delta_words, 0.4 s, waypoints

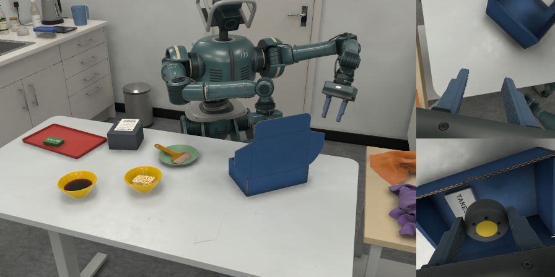R 192 695 1279, 5 99 -16, 96 0 28, 55. L 437 628 1367, -29 89 -35, -77 -1 64, 45. Base. Camera 811, -1 46 89, 100 2 0

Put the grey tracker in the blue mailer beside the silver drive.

R right 40 near 20 ccw 1 close 5 L near 1 B500500500
